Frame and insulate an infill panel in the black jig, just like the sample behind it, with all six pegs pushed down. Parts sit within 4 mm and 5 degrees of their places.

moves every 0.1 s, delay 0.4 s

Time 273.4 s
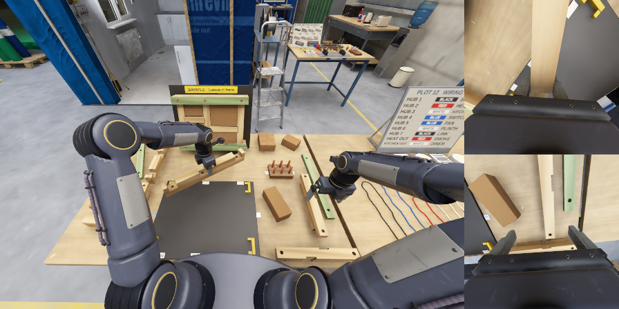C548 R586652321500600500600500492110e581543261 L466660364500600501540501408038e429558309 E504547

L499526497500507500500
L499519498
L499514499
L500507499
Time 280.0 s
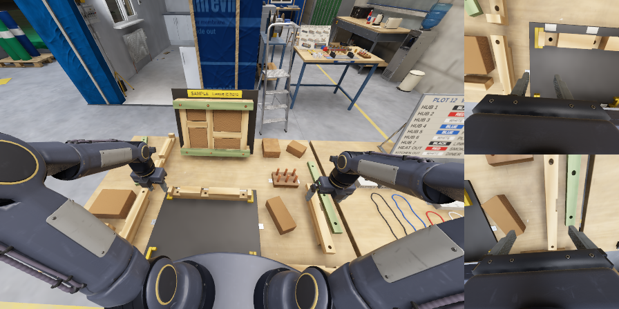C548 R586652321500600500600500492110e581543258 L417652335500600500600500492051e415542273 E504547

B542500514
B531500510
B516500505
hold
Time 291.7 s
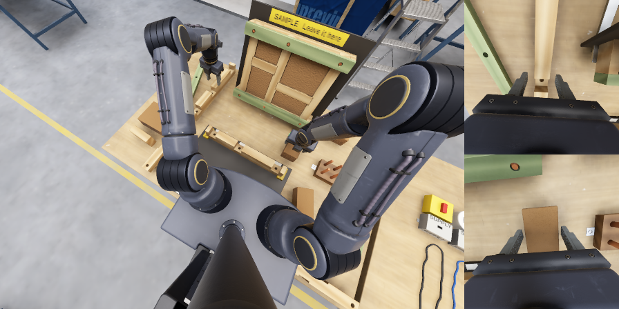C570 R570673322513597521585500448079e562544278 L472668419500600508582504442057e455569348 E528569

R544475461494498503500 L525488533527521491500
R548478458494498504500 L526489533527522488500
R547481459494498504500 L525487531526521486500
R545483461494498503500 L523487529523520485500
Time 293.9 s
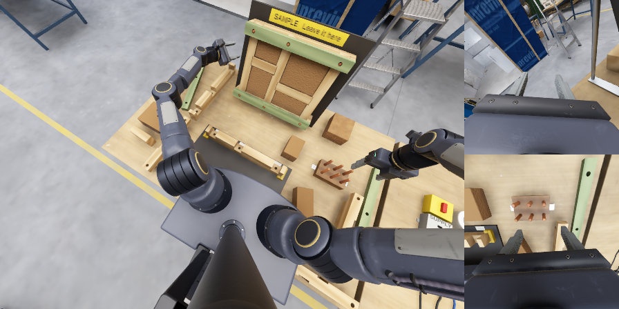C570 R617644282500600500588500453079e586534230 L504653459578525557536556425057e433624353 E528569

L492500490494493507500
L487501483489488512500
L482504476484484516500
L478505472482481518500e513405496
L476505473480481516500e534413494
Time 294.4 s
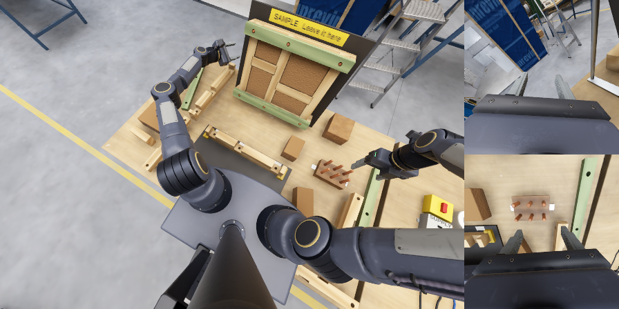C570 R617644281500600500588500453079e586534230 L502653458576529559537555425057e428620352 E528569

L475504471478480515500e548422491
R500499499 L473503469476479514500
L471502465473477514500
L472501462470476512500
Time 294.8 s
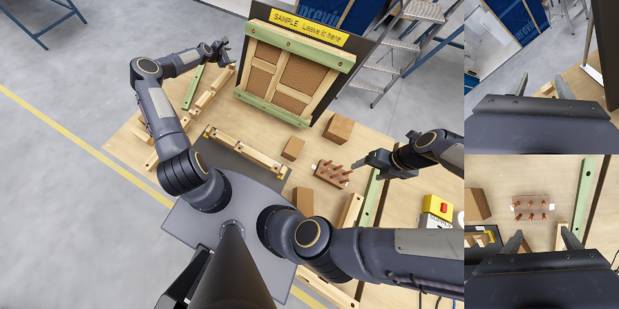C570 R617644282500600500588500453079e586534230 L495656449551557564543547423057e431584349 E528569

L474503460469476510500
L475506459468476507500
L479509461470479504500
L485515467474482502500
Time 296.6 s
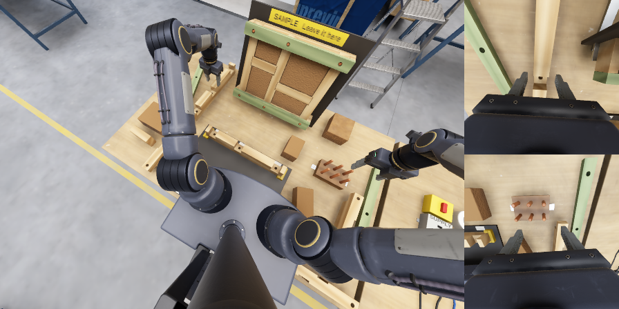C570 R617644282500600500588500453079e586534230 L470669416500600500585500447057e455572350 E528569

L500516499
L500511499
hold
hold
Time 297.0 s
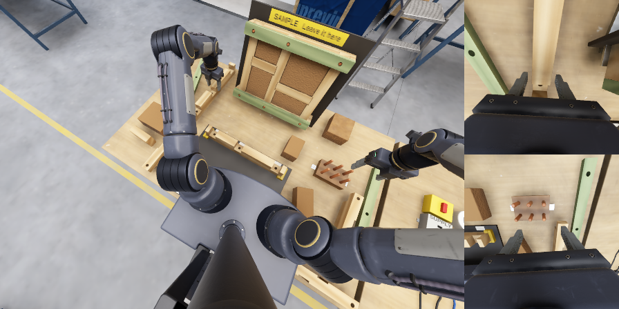C570 R617644282500600500588500453079e586534230 L471679416500600500585500447057e456577352 E528569

L500499499500500499469
hold
hold
hold
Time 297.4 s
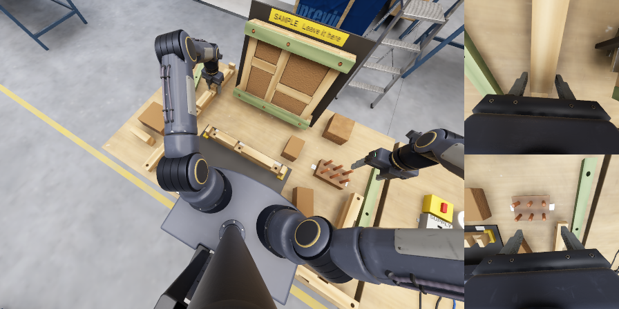C570 R617644281500600500588500453079e586534230 L471683416500600500585500448057e456579353 E528569

hold
hold
L500498499500500500490
L500494499500500500490
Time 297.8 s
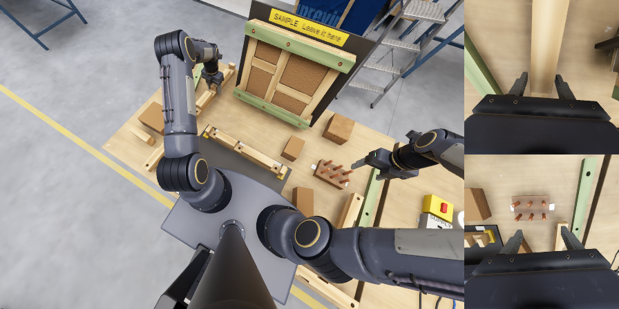C570 R617644282500600500588500453079e586534230 L471683416501600500585499448055e455579353 E528569

L500487499500500500490
L499475499
L500465499
L500458499
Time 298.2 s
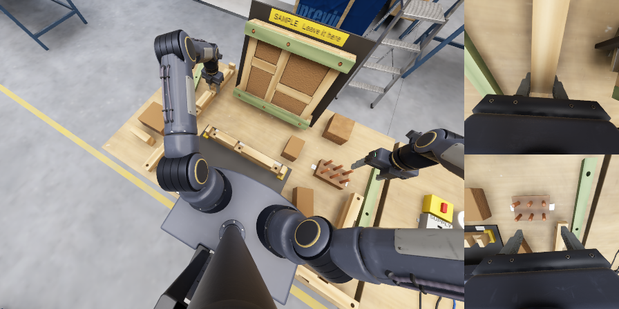C570 R617644281500600500588500453079e586534230 L471683416500600500585500448038e456579353 E528569

L500460499
L500469499
L500481499
L500490499
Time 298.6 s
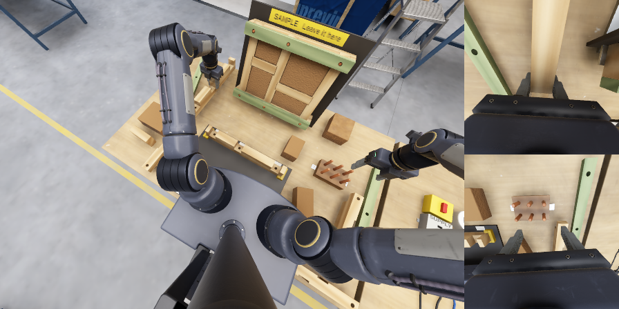C570 R617644281500600500588500453079e586534230 L471670416501600500585500448038e455572350 E528569

hold
hold
hold
B498501500
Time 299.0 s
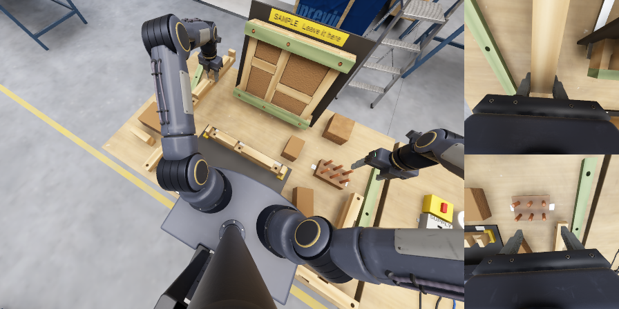C570 R617644281500600500588500453079e586534230 L471661416501600500585500448038e454567347 E528569

B490504500
L499498499 B480507500
R498498497500500500500 B469511500
B459515500
B450519500
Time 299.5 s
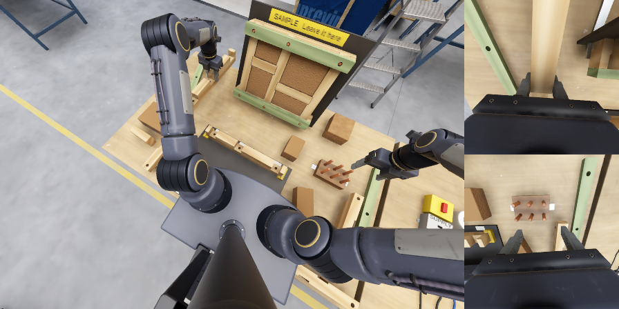C570 R617644281500600500588500453079e585534229 L470662415500600500585500448038e453567346 E528569

B445520500
B440522500
B436523500
B436524500
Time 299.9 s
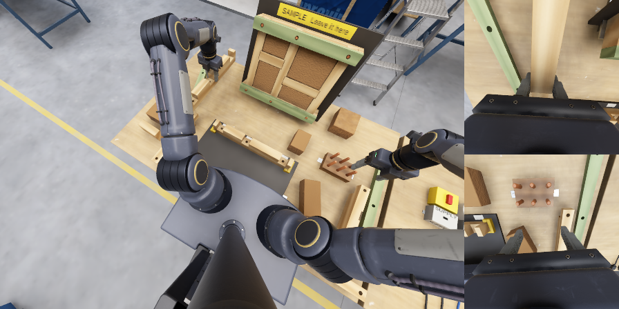C570 R617644281500600500588500453079e587534231 L470661415500600500585500448038e456567348 E528569

B436524500
B441522499
B445520499
B453517500
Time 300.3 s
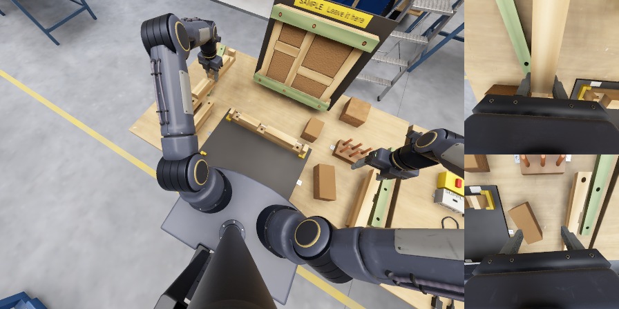C570 R617644281500600500588500453079e586534230 L470662416500600500585500448038e454567347 E528569

B460515500
B471511500
B481507500
hold
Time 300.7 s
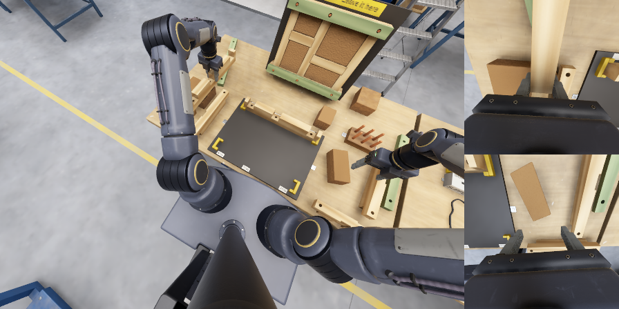C570 R617644282500600500588500453079e586534231 L471662416501600500585500448038e455568348 E528569

hold
hold
hold
hold
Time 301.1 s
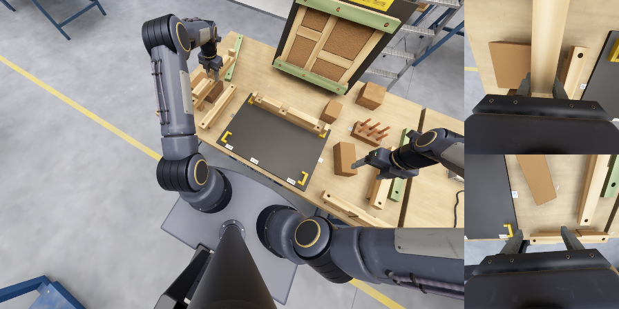C570 R618643282500600500588500453079e587534231 L471662416501600500585499448038e455568348 E528569

hold
hold
hold
L503494494500502500500
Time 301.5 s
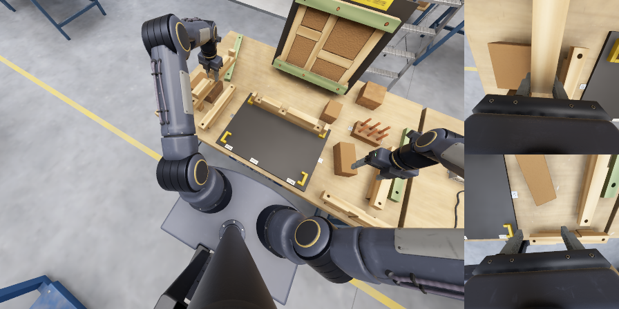C570 R617644281500600500588500453079e586534230 L471662416501600500585500448038e454568347 E528569

L507489487500505500500
L515488474500511500500
L523490461500516500500
L530493451500520500500
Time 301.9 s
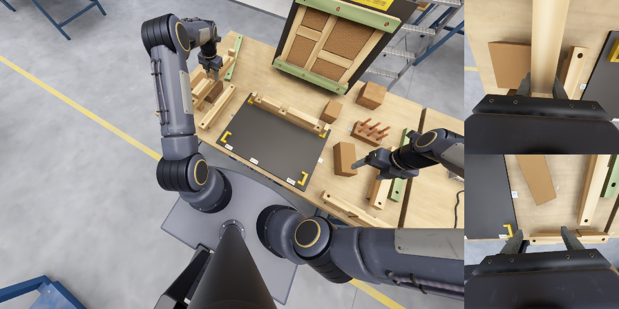C570 R617644281500600500588500453079e586534230 L471661415500600500585500447038e454567347 E528569

L534495444500523500500
L535497442499525500500
L535498442499525500500
L534498443500524500500
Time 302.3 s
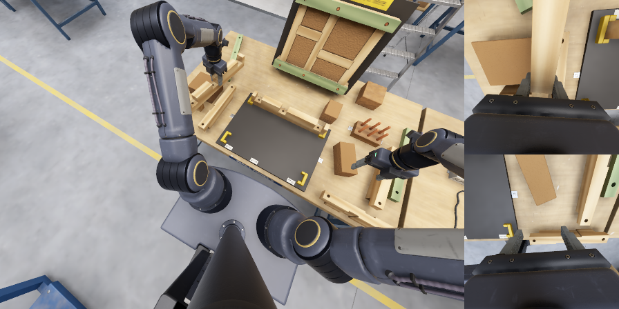C570 R617644281500600500588500453079e586534230 L478658404501600501574500433038e454559342 E528569

L535498441500525500500
L535497442499525500500
L535498442499524500500
L534498443500524500500
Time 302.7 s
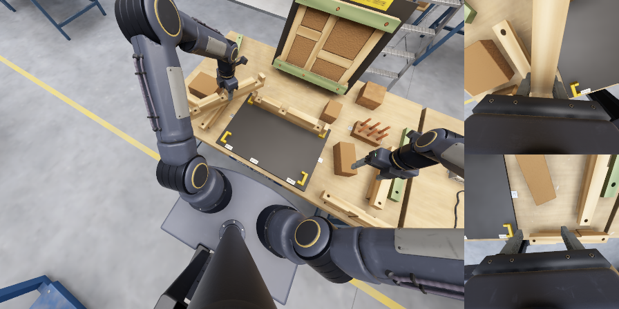C570 R617644282500600500588500453079e586534231 L494658377501600501541500409038e456547331 E528569

L534498442500525500500
L534498443500524500500
L535499442500524500500
L535500442500525500500
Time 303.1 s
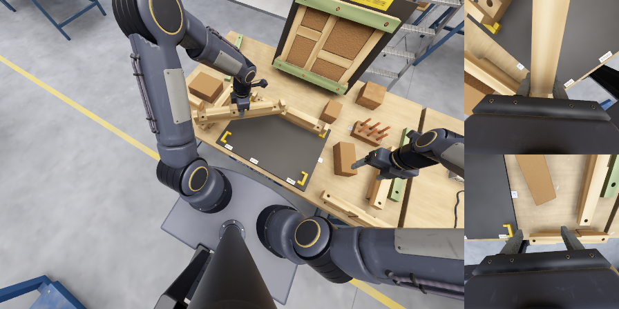C570 R617644282500600500588500453079e586534231 L507658356501600500511500401038e460543327 E528569

L533502444499524500500
L529510451499521500500
L523517460500516500500
L513520477500509499500
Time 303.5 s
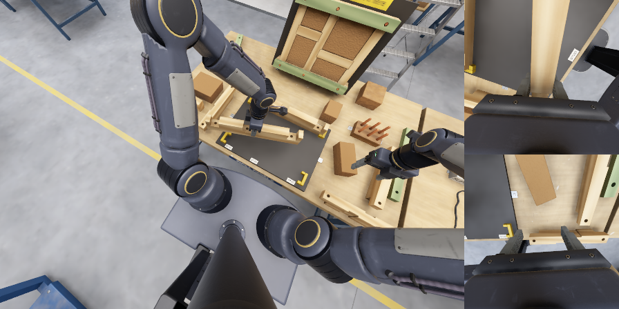C570 R617644282500600500588500453079e586534231 L523658329500600500470500405038e471540322 E528569

L504519491500504499500
L499517499
L499513500
L499507500
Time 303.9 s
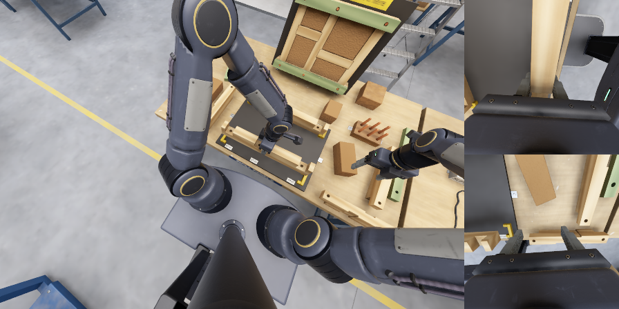C570 R617644282500600500588500453079e586534231 L533664312500600500448500415038e485544321 E528569

hold
hold
hold
hold
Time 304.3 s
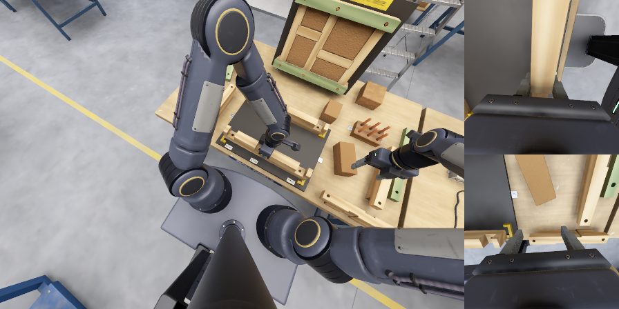C570 R617644282500600500588500453079e586534231 L533671312501600500447500415038e490547322 E528569

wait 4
L498505500
L498511501
L498511500500499501500
L500505500
L499504499500500500500
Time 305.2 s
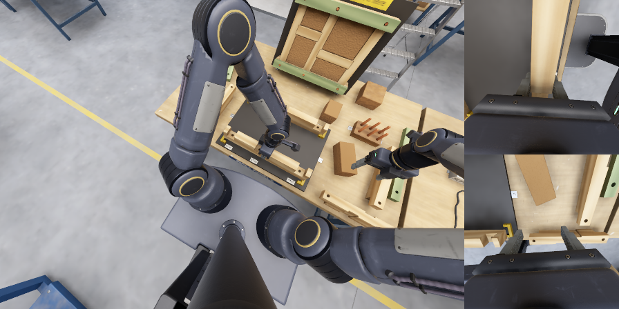C570 R617644282500600500588500453079e586534231 L533671312501600500447500415038e491547322 E528569

L498505499
L498506499
L499507500
L499507500
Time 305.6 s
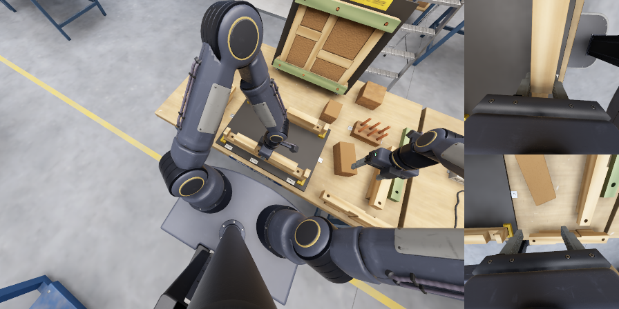C570 R617644282500600500588500453079e586534231 L533675312500600500448500415038e494549322 E528569

L499506500
hold
hold
hold
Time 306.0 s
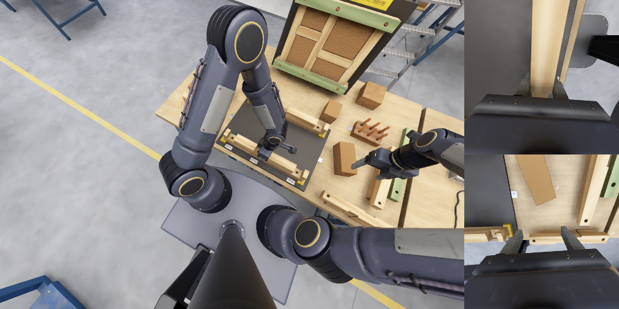C570 R617644282500600500588500453079e586534231 L533679312500600500447500415038e497551323 E528569

L499500499500500500513
hold
hold
hold
hold
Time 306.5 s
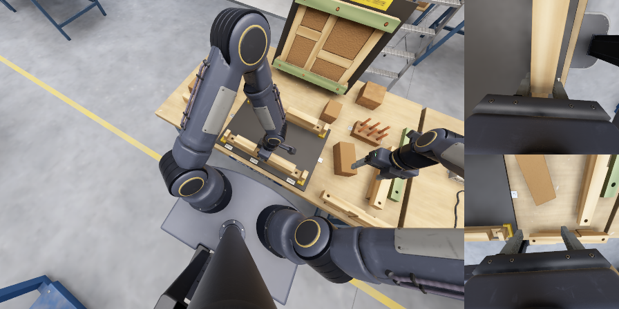C570 R617644282500600500588500453079e586534231 L533680312500600500447500415038e498552323 E528569

hold
R502500499500500500478 L499496500
R508502500 L499489500
R519505501500501500500 L499482500
R532508503500502500500 L498475500
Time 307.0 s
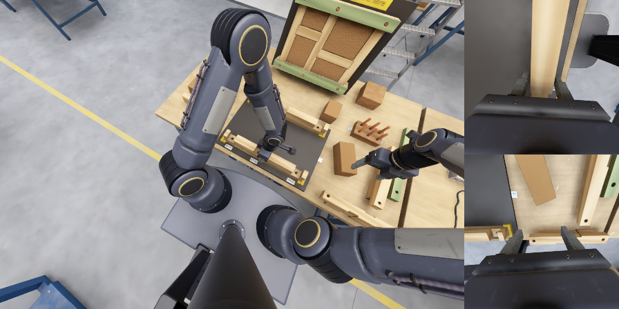C570 R617644282500600500588500453079e586534231 L533680312500600500447500415051e498552323 E528569

R545512503500503500500 L496472501500498500500
R553514504500503499500 L491470505500494500500
R557516504501503499500 L480471514500486500500
R558516505501503499500 L465474525500476500500
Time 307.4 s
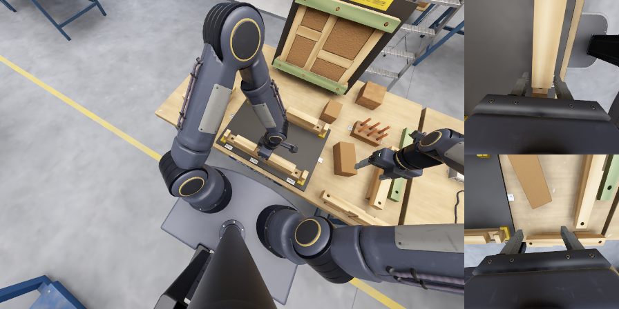C570 R623646282500600500588500452071e588535233 L533675312500600500447500415051e495550323 E528569

R556518504500504499500 L454478533500468500500
R553522504500503499500 L449481536500465500500
R540524503500502499500 L449484536500465500500
R525524502 L449485536500465500500
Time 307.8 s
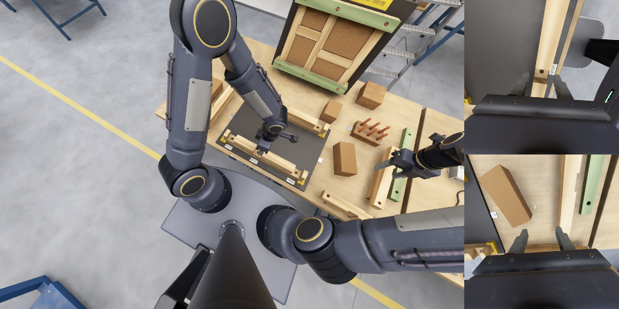C570 R649653284500600500585501448057e602546243 L525661318500600500465500406051e477540320 E528569

R512521501501501499500 L448486537500464500500
R503515501 L449486536500465500500
R500509500 L449485536500465501500
L450485536500465501500
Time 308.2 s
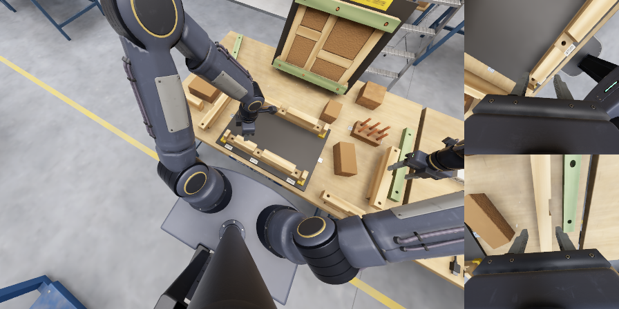C570 R667663285500600500583500445057e613560249 L504654334501600500516500401051e457535314 E528569

R499500499 L452486535500466500500
L454487533500469500500
L463490525500475501500
L475493517500483501500
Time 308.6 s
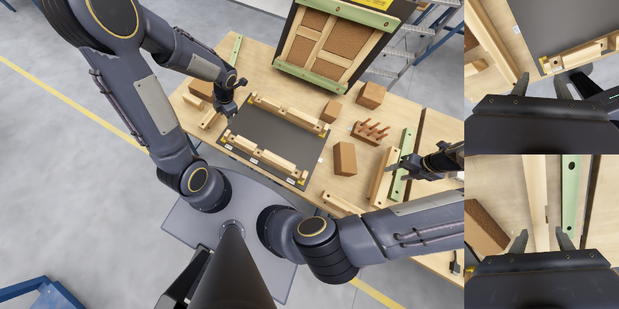C570 R668668285500600501583500444057e615563250 L484648349501600500563499422051e446533309 E528569

L487496509501491500500
hold
hold
hold
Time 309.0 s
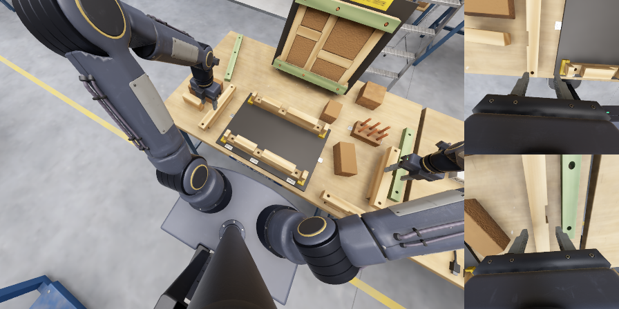C570 R668668285500600501583500444057e615563250 L468644361501600500587499450051e443534307 E528569

hold
hold
hold
R498499500
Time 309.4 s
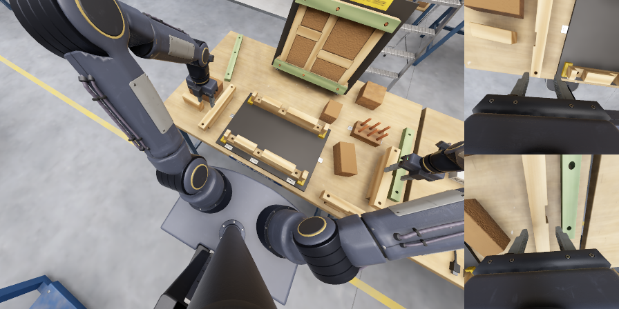C570 R668668285500600501583500444057e615563250 L467644362501600500588500453051e443534307 E528569

hold
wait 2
R498503499
R498509499
R498517499
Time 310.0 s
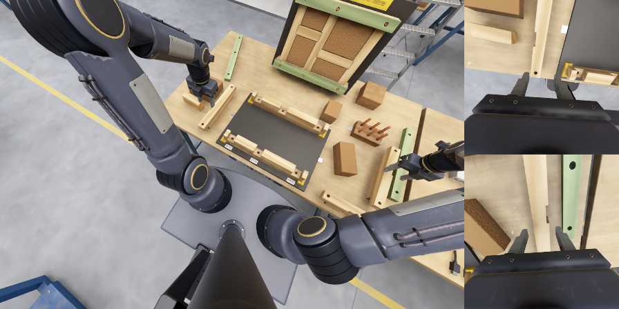C570 R668668285500600501583500444057e615562250 L467644362501600500588500453051e443534307 E528569

R498523499499500500500
R499523500
R499520500500500500500
R499514499
R499510499500500500469
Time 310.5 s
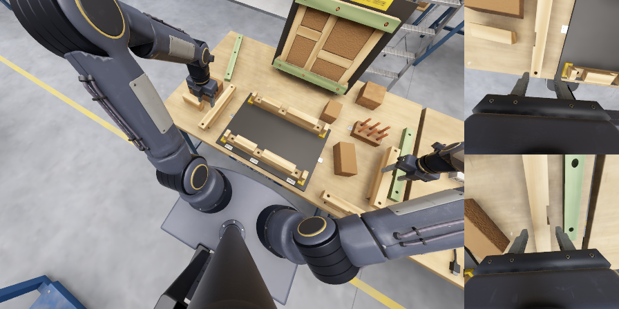C570 R667673285500600500583500444057e616566252 L467644362501600500588500453051e443534307 E528569

hold
hold
hold
hold
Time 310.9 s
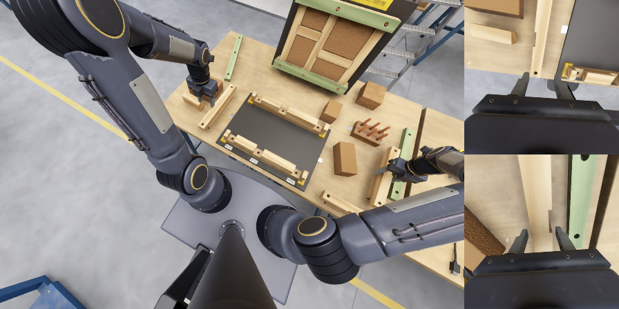C570 R667681285500600500583500444057e618570253 L467644362501600500588500453051e443533307 E528569

hold
hold
hold
R499498500500500500490
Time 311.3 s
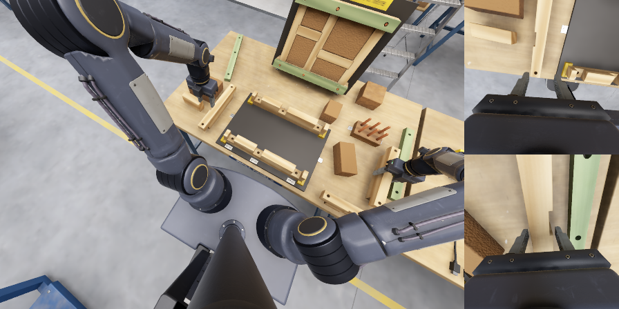C570 R667682285500600500583500445041e618570253 L467644362501600500588500453051e443533307 E528569

R499492500
R498483500
R492468503
R482457508
R466457517
R451468524 L498500500
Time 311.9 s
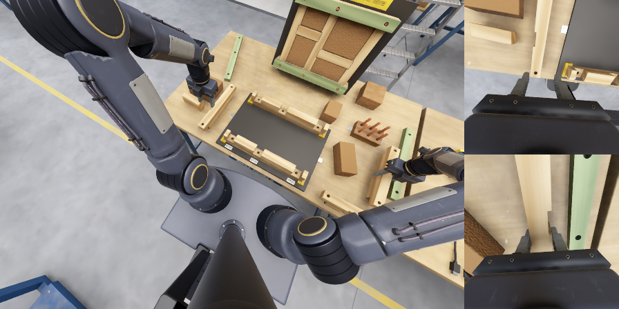C570 R667680286500600500583500445038e617568253 L467644362501600500588500453051e443533307 E528569

R441479530
R440487530
R438491531
R439492530501499500500
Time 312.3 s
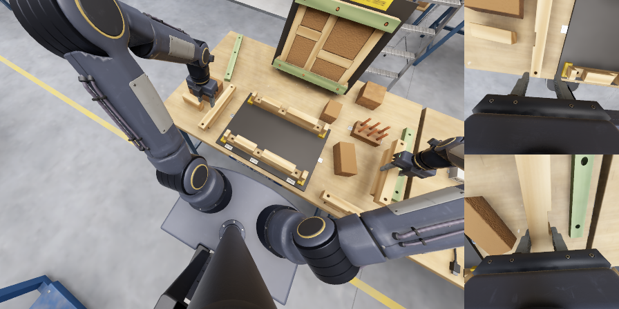C570 R657665291500600500583500444038e608555253 L467644362501600500588500453051e443534307 E528569

R438493530
R439493529
R439492530
R440492530
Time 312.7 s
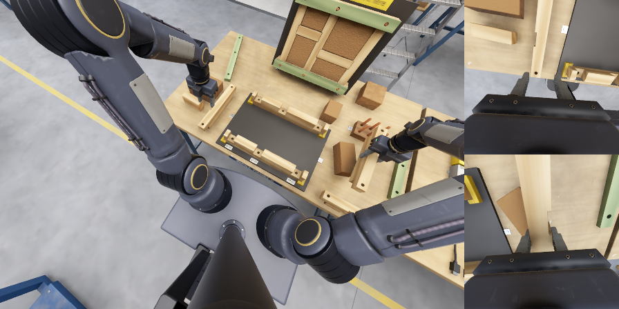C570 R632660304500600500583499444038e597547257 L467644362501600500588500453051e443534307 E528569

R438492531500499501500
R438493530
R438492531
R439492530
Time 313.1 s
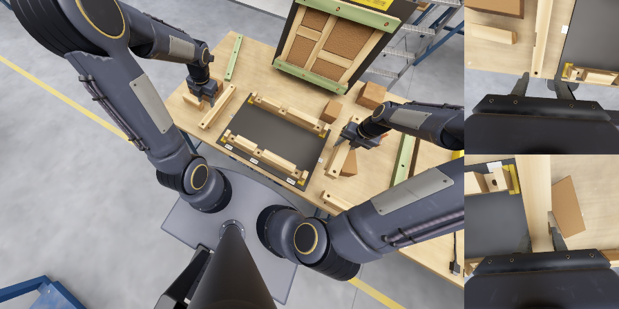C570 R607657317501600500583500445038e586544264 L467644362501600500588500453051e443534307 E528569

R438492531
R439493530500499500500
R440492530
R439492530
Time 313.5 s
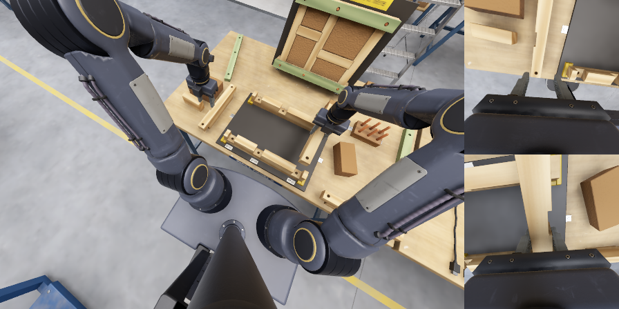C570 R581655330500600500584500445038e575544273 L467644362501600500588500453051e443534307 E528569

R440492529
R440493529501499500500
R439493530
R441495529
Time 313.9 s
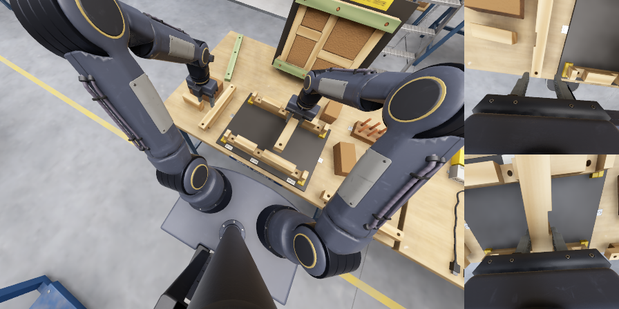C570 R555652344500600499584499446038e561547282 L467644362501600500588500453051e443534307 E528569

R447501527
R455508522
R472515513
R489518504
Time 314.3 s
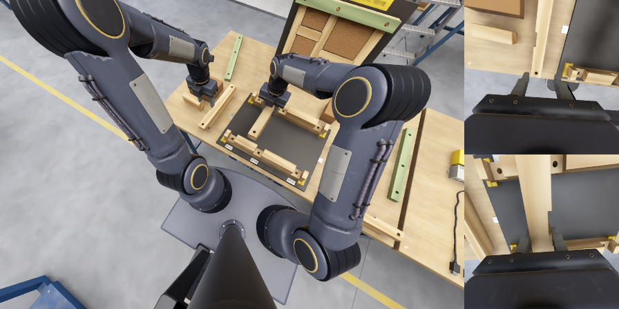C570 R533650355501600500585499447038e550553289 L467644362501600500588500453051e443534307 E528569

R499517500
R501514499
R501507499
hold
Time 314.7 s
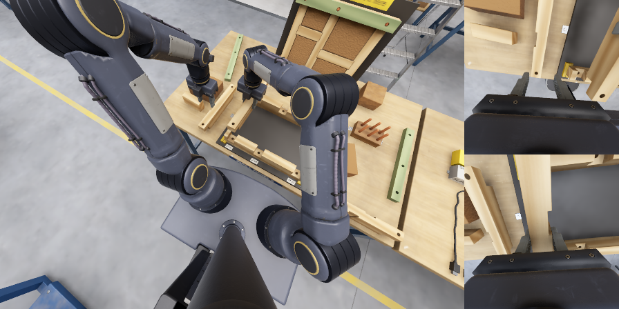C570 R515653365501600500585499447038e538564297 L468644361501600500588499453051e444533307 E528569

hold
R501498499
hold
hold
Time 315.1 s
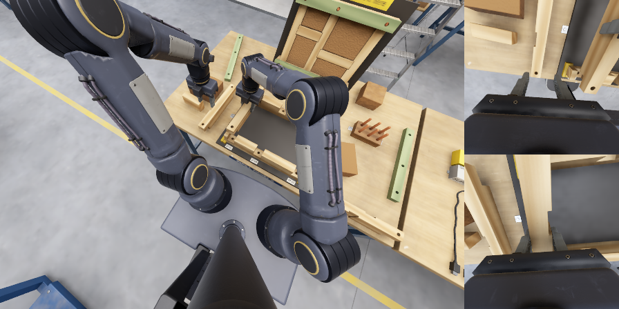C570 R514660366500600500585500447038e537567298 L467644361501600500588499453051e443533307 E528569

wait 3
R501498498
hold
R501498498
hold
hold
R501502497500499500500
R501506496
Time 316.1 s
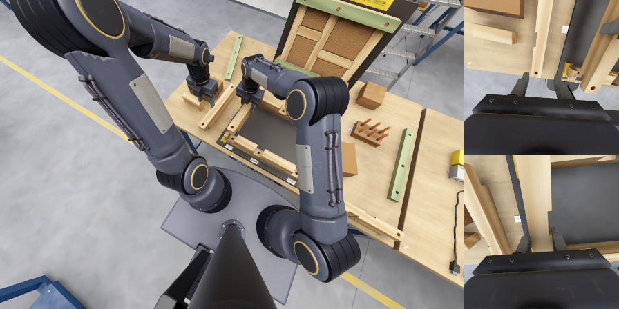C570 R514660365500600500585500447038e537567298 L467644362501600500588499453051e443534307 E528569

R501509497
R501509498499500500500
R501509498499500501500
R500509498499500501500
R500510497498500501500
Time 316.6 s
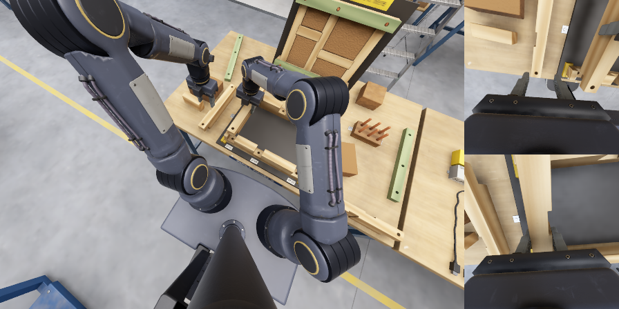C570 R514662365500600500585500448038e537567298 L467644362501600500588499453051e443534307 E528569

R499509497498500501500
R499508498
R499507498
R501505500
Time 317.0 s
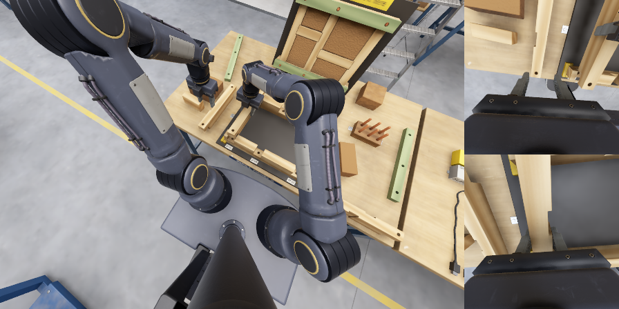C570 R514667364499600498585499448038e537571301 L467644362501600500588499453051e443533307 E528569

R503502502
R503500502501500500500
R501501500502500499500
R501503499503500499500
